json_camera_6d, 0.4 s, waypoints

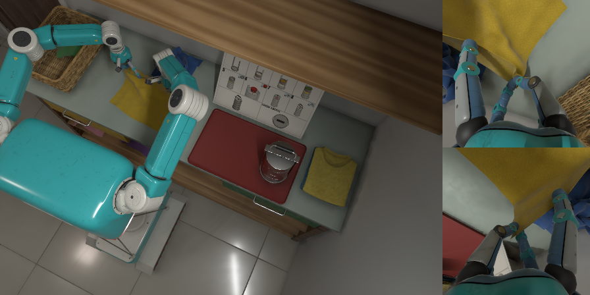R -195 -245 1385, 3 31 95, 46 -85 27, 0, tips 0 -3 124, 75 0 122, 0 4 127, -76 0 122. L -411 -352 1436, 0 35 94, -65 71 -26, 0, tips 0 2 122, 79 0 121, 0 -6 123, -75 0 122. Base. Camera 1330, 0 -34 -94
{"right": {"position": [-0.195, -0.245, 1.385], "rotation": [-0.889, -0.427, 0.165, 0.457, -0.849, 0.266], "gripper": 0.000, "thumb": [0.000, -0.003, 0.124], "index": [0.075, 0.000, 0.122], "middle": [0.000, 0.004, 0.127], "ring": [-0.076, 0.000, 0.122]}, "left": {"position": [-0.411, -0.352, 1.436], "rotation": [0.758, 0.611, -0.229, -0.652, 0.712, -0.260], "gripper": 0.000, "thumb": [0.000, 0.002, 0.122], "index": [0.079, 0.000, 0.121], "middle": [0.000, -0.006, 0.123], "ring": [-0.075, 0.000, 0.122]}, "base": [0.000, 0.000, 0.000]}

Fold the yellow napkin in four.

{"right": {"position": [-0.211, -0.223, 1.373], "rotation": [-0.849, -0.493, 0.191, 0.525, -0.828, 0.198], "gripper": 0.000, "thumb": [0.000, 0.026, 0.100], "index": [0.075, 0.000, 0.122], "middle": [0.000, -0.041, 0.086], "ring": [-0.075, 0.000, 0.122]}, "left": {"position": [-0.425, -0.334, 1.429], "rotation": [0.679, 0.687, -0.257, -0.734, 0.638, -0.232], "gripper": 0.000, "thumb": [0.000, -0.022, 0.101], "index": [0.080, 0.000, 0.120], "middle": [0.000, 0.030, 0.089], "ring": [-0.076, 0.000, 0.122]}, "base": [0.000, 0.000, 0.000]}
